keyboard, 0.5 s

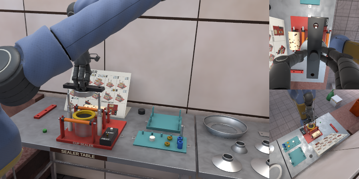R -245 368 1135, -1 100 0, -22 0 -98, 38, tips 0 -31 176, 15 29 178, -15 29 178. Base. Camera 659, 1 32 95, 100 -4 0

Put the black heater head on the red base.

> a2 f15 s2 x15
